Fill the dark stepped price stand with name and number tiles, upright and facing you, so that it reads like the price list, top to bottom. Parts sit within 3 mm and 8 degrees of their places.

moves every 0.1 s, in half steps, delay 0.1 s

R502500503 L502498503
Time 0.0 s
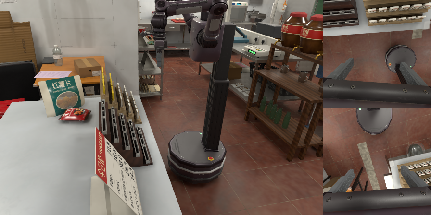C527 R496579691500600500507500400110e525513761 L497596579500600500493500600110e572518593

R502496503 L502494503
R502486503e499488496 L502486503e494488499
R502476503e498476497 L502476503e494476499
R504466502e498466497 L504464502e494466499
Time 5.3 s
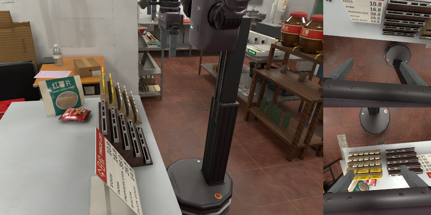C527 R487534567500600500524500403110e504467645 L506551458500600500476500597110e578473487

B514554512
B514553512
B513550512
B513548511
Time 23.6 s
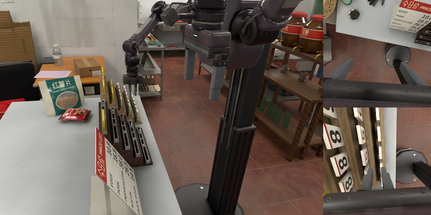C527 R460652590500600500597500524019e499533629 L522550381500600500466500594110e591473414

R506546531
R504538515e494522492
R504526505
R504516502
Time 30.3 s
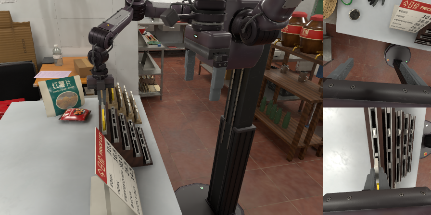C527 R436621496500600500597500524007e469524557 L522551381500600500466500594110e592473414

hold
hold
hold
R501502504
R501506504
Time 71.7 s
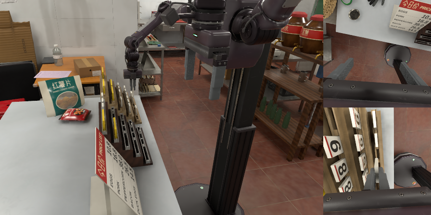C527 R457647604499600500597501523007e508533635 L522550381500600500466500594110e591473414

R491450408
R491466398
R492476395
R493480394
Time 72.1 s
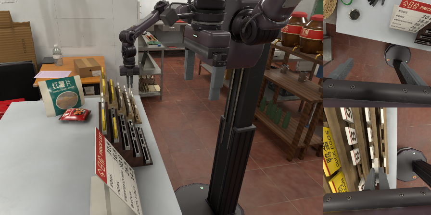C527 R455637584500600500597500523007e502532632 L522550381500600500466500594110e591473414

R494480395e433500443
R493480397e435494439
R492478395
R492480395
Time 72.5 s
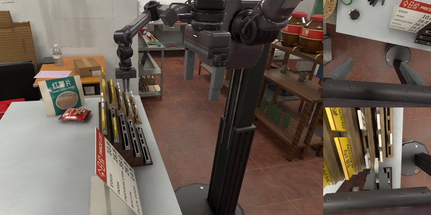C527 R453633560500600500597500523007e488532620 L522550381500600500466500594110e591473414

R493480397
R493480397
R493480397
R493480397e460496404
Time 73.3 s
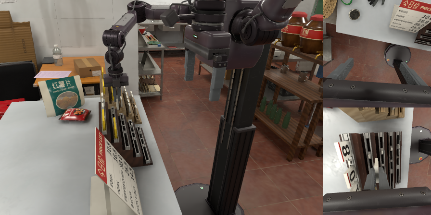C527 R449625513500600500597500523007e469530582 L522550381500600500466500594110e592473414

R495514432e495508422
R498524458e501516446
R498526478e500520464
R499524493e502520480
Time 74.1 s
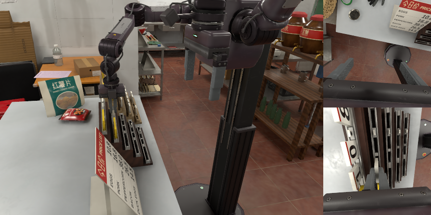C527 R447631498500600500597500523007e469532563 L522550381500600500466500594110e592473414

hold
hold
hold
R502498506
R503498508
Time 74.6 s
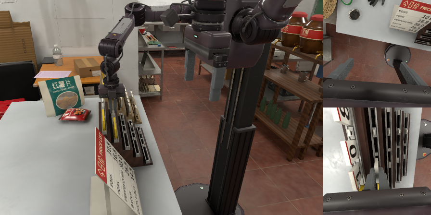C527 R447632498500600500597500523007e469531563 L522551381500600500466500594110e592472414

R502498506
hold
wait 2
R501502502
R501508502
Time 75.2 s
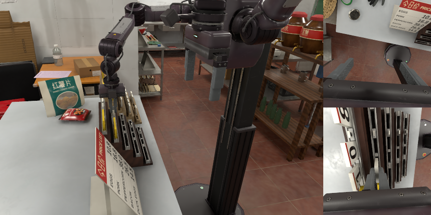C527 R447632499500600500597500523007e468531563 L522551381500600500466500594110e592472414

R502510503
R502510503
R501510504
R501510504
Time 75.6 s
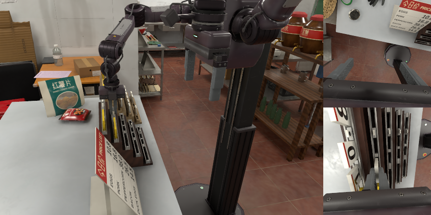C527 R447634498500600500597500523007e469533562 L522551381500600500466500594110e592472414

R502510503
R501510502
R501508502
R502508503
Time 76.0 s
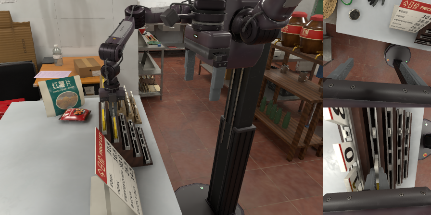C527 R447636499500600500597500523007e469534562 L522551381500600500466500594110e592472414

R502508503
hold
hold
hold
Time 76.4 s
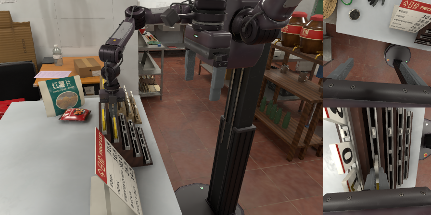C527 R447638499500600500597500523007e469535562 L523550381500600500466500594110e592472414

R501498502
hold
hold
hold
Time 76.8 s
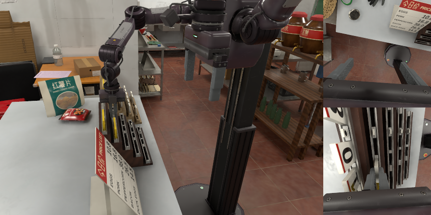C527 R447638498500600500597500523007e469535562 L522551381500600500466500594110e592473414

R502498503498500501512
hold
R501500504500500500500
hold
hold
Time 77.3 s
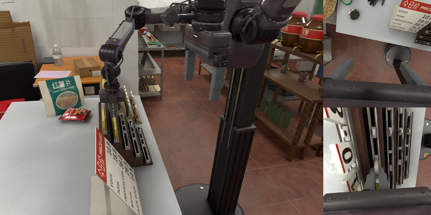C527 R447638498500600500597500523007e469535562 L522550381500600500466500594110e592472414

R501498502
hold
R502492503
R502484503
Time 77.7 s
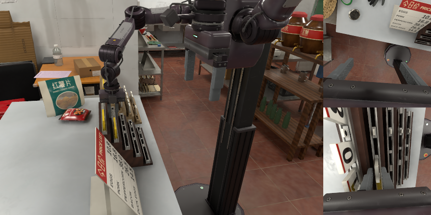C527 R447638498500600500597500523019e469535562 L522551381500600500466500594110e592472414

R502470506
R503456513
R500452533
R500458558
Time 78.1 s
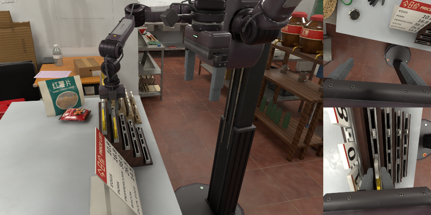C527 R447633499500600500597500523019e468532564 L522551381500600500466500594110e592472414

R500474584
R499494600
R498506608e514490583
R498512608
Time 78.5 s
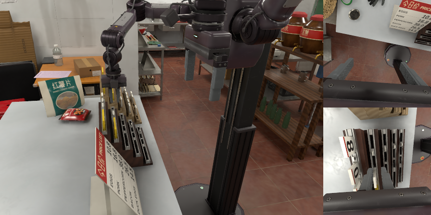C527 R447626516500600500597501523019e469528581 L522550381500600500466500594110e592472414

R498514605
R500514604
R500514604
R498514605
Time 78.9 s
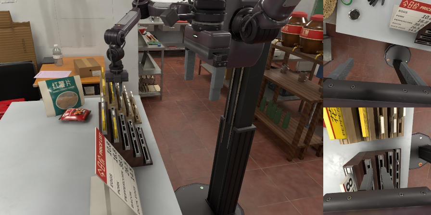C527 R446629539500600500597500523019e475527600 L522551381500600500466500594110e592472413

R498514605
R500514607e540498558 Le492502499
R500514607e542498554
R497512604e543502548
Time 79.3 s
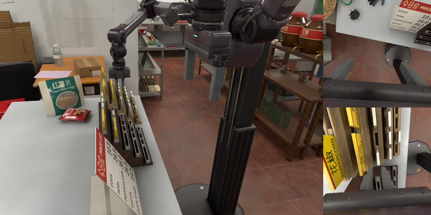C527 R445632563500600500597500523019e485528616 L522550381500600500466500594110e592472413

R498514605e540504542
R499514602
R499514602
R498512605
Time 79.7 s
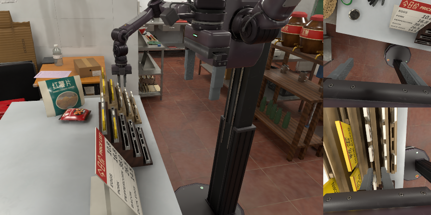C527 R445636586500600500597500523019e495528626 L522550381500600500466500594110e592472413

R500518604
R499526600
R498536585
R499544564
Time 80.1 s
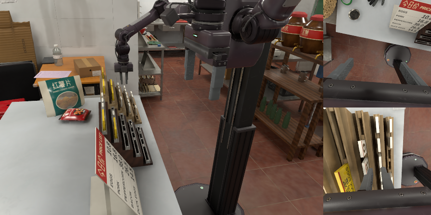C527 R444639606500600500597500523019e502530632 L522550381500600500466500594110e592473413

R501544540
R500538520
R502528506
R504518502
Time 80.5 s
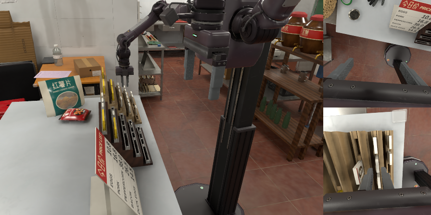C527 R443649619500600500597500523019e500532630 L522550381500600500466500594110e591473413

R503508500
hold
hold
hold
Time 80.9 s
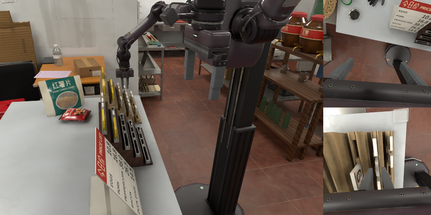C527 R443653620500600500597500523019e499533629 L522550381500600500466500594110e592473413

hold
hold
R503498498
R503498495
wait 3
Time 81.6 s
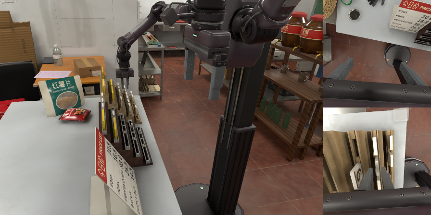C527 R443653619500600500597500523019e499533629 L522550381500600500466500594110e591473413

R503506500
R504516502500498500500
R503524500
R502526499e489518489
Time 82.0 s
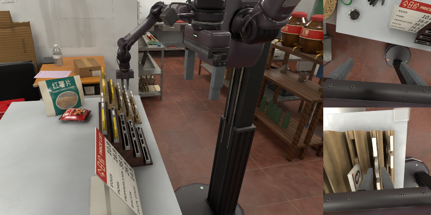C527 R444655620500600500597500524019e498534629 L522550381500600500466500594110e591473413

R502522499
R503514500
hold
R503500500
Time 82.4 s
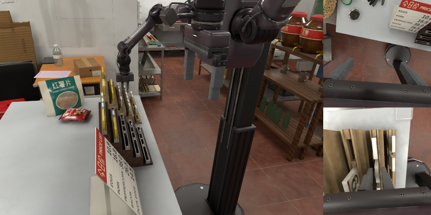C527 R444660619500600500597500524019e497537627 L522550381500600500466500594110e591473413

hold
hold
R502498499500500500481
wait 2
R503498500
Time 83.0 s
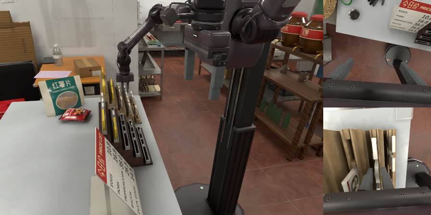C527 R444660619500600500597500524015e496537627 L522550381500600500466500594110e591473413

hold
hold
R503496500
R503486500
R502474499
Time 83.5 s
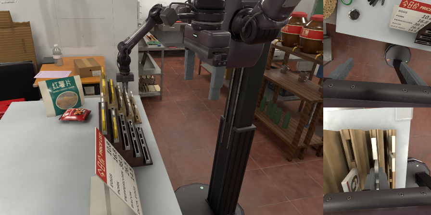C527 R444660619500600500597500524007e497537627 L522550381500600500466500594110e591473413

R502458499
R503444498
R504428492
R502418480
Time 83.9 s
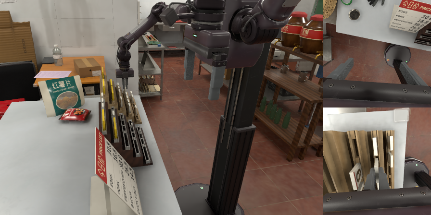C527 R444652619500600500597500524007e501534630 L522550381500600500466500594110e591473413

R503420455
R502428428
R503450406
R504472395
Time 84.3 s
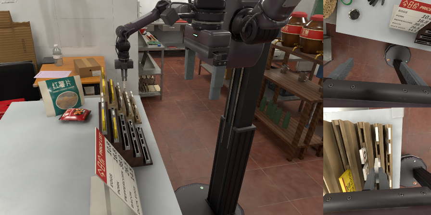C527 R444634610499600500597501524007e505530634 L522550381500600500466500594110e591473413

R502484389
R502488389e445494462
R503490391
R503490391
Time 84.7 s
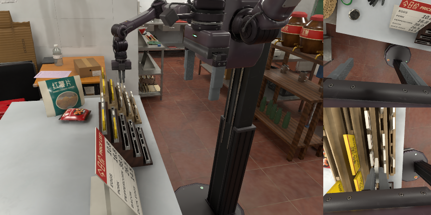C527 R444630586500600500597500524007e497530628 L522550381500600500466500594110e591473413

R506490391
R505490392
R503490391
R502490392e444498422
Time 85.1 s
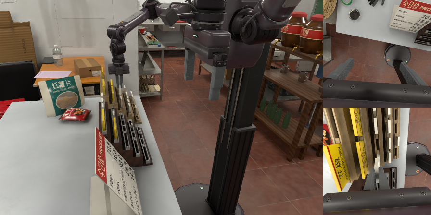C527 R444628561500600500597500524007e485530616 L522550381500600500466500594110e592473413

R502490392
R502490392
R505492392
R504496395
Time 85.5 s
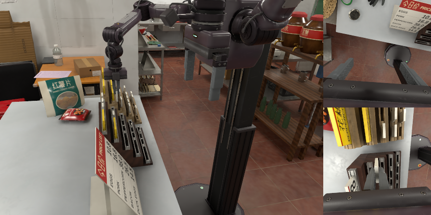C527 R444626537500600500597500524007e474530599 L522550381500600500466500594110e592473414

R503502409
R502510428
R502518450e491508443
R502522470
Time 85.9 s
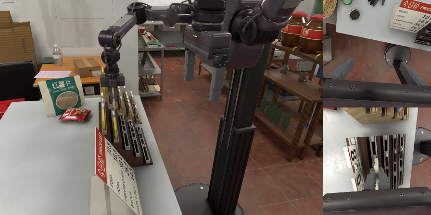C527 R445627516500600500597500524007e469533581 L522551380500600500466500594110e592473414

R503518488
R502514499
hold
hold
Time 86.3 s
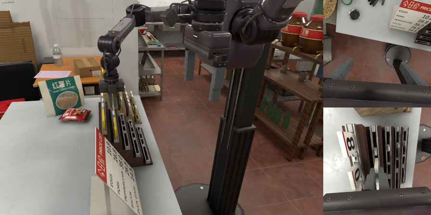C527 R445631511500600500597500524007e469534575 L522551381500600500466500594110e592473413

hold
R502500503
hold
hold
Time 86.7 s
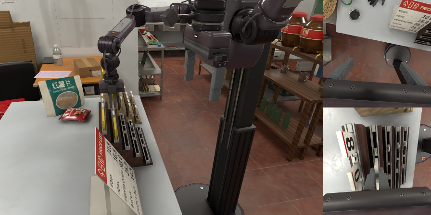C527 R445632511500600500597500524007e469534575 L522551381500600500466500594110e592473413

R501500507
hold
hold
hold
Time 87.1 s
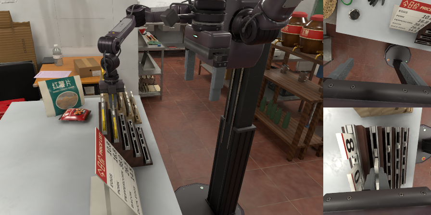C527 R445632512500600500597500524007e469535576 L522551381500600500466500594110e592473413

hold
R501502502
R500506500
R498510501
R500510503
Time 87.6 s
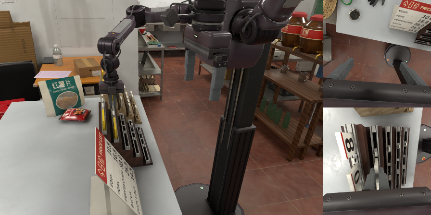C527 R444633511500600500597500524007e469535575 L522551381500600500466500594110e592473413

R502510503
R502510503
R502508503
R502508503
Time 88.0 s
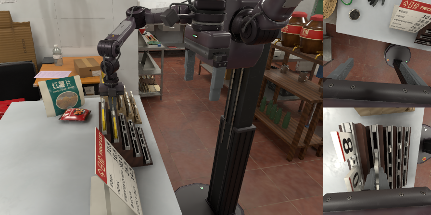C527 R444636511500600500597500524007e469536575 L522551381500600500466500594110e592473413

R502510503
R501510502
hold
hold
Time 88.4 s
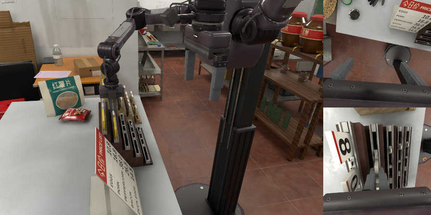C527 R444638511500600500597500524007e469538574 L522550381500600500466500594110e592473413

R502502503500500500512
hold
hold
hold
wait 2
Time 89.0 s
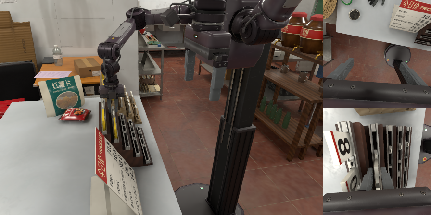C527 R444638511500600500597500524019e469538574 L522551381500600500466500594110e592473413

hold
R502490503
R501478504
R501464507
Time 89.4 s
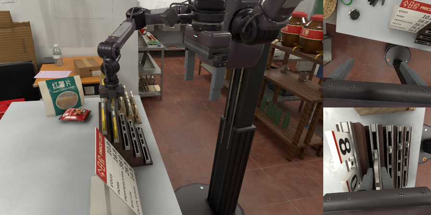C527 R444637511500600500597500524019e469537574 L522551381500600500466500594110e592473413

R501452514
R500452536
R496458564e504470550
R495474588e509462564
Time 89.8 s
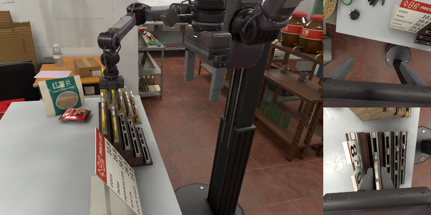C527 R444627516500600500597500524019e469533580 L522551380500600500466500594110e592473413

R497492604e518470575
R497504609
R495510611
R494510609
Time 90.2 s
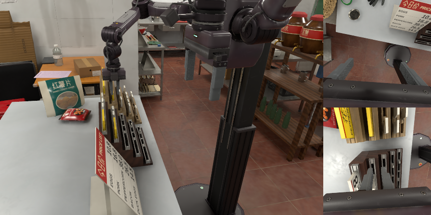C527 R443626539500600500597500524019e474527597 L522550381500600500466500594110e592473413

R495510608
R495510608
R494510609
R495514608
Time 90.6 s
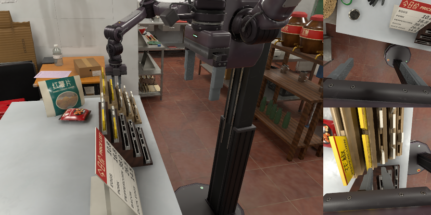C527 R441628563500600500597500524019e483528613 L522550381500600500466500594110e592473413

R497518606
R496526592
R497532574
R498536550
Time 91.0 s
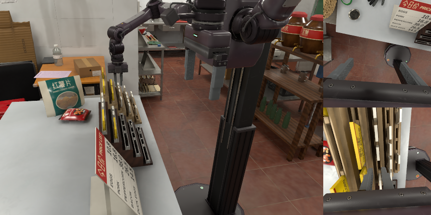C527 R439634585500600500597500524019e492529623 L522550381500600500466500594110e592473413

R501534527
R501526512
R502516503
R503508500
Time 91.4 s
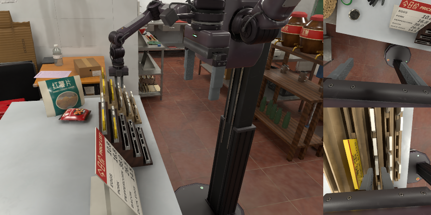C527 R439641590500600500597500524019e493532624 L522550381500600500466500594110e591473413

hold
hold
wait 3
R502498499
R502496496
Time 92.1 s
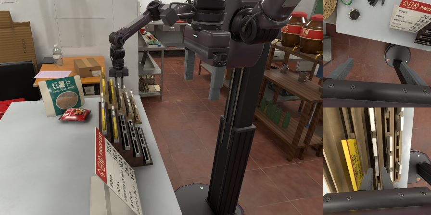C527 R439641590500600500597500524019e492532624 L522550381500600500466500594110e592473413

hold
hold
hold
R501508502
R501518502
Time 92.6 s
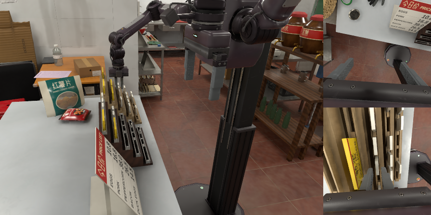C527 R439641590500600500597500524019e492532624 L522550381500600500466500594110e592473413

R503524500500502500500
R503526500
R501524502
R503516500
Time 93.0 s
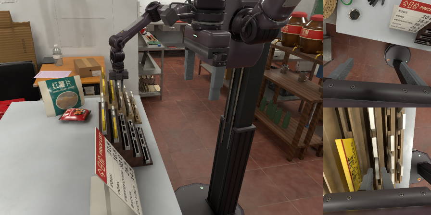C527 R439646590500600500597500523019e491534622 L522550381500600500466500594110e592473413

R503506500
R503500500
hold
hold
